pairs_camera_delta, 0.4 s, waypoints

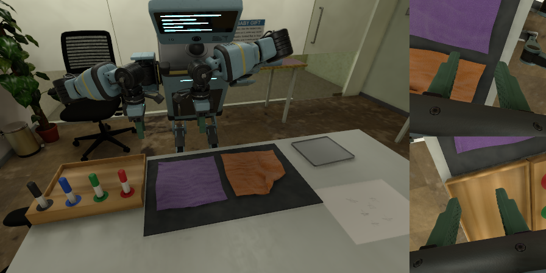R -234 -18 765, 1 84 55, 17 54 -82, 44. L -14 -39 796, 1 84 55, -18 -54 82, 44. Base. Camera 1351, -2 -83 -55

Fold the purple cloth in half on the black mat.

R: position x=-2 y=+1 z=+0 rotation rx=+0.0 ry=+0.2 rz=+0.0 | L: position x=-2 y=+1 z=-1 rotation rx=+0.1 ry=+0.1 rz=-0.1 | base forward=-5 left=+8 turn_left=+0.5
